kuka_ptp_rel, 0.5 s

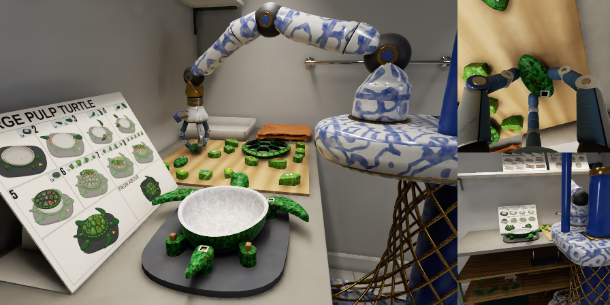R joints 11 66 -4 61 4 53 42, 645 -137 837, -1 -1 -100, 54 -84 0, 48, tips 0 -32 146, 29 16 146, -27 15 146. Torso joints 590. Base. Camera 273 927 1149, 22 -93 -29, -97 -23 -1

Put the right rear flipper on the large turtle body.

PTP_REL {A1 -4.03, A2 -11.72, A3 0.01, A4 11.90, A5 -0.53, A6 0.01, A7 1.15}
GRIP(33.1)
SET_index({index_x -1.2, index_y -0.1, index_z -0.4})
